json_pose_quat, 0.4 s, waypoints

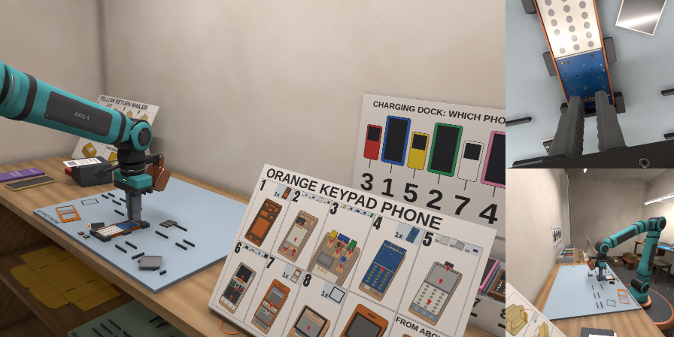R 524 90 44, 0 0 -100, 5 100 0, 13. Base. Camera -113 -776 496, 77 57 -28, 61 -79 5
{"arm": {"position": [0.524, 0.090, 0.044], "rotation": [0.000, -0.027, -1.000, 0.000], "gripper": 0.013}, "base": [0.000, 0.000, 0.000]}

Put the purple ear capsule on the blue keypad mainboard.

{"arm": {"position": [0.524, 0.092, 0.034], "rotation": [0.000, -0.026, -1.000, 0.000], "gripper": 0.011}}
